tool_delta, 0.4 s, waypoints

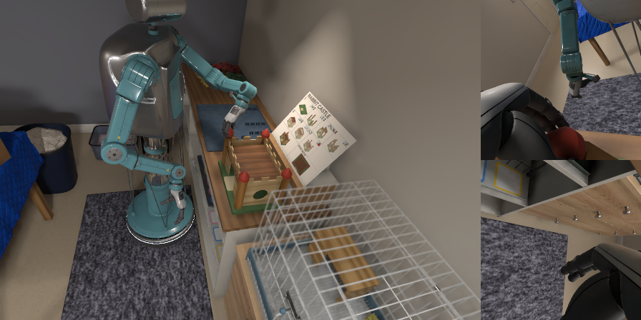R -187 1042 762, -53 83 -17, 73 35 -58, 96, tips 15 -12 123, 21 106 124, 4 106 125. L 53 732 1054, 0 100 0, 50 0 87, 36, tips 14 -21 124, 21 -71 125, 3 -73 125. Base. Camera 1774, 10 65 75, 99 -15 0

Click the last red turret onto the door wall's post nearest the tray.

Rt500500500m500500500 L500500507500500500485t501481496i499512497m501508498 B500500500
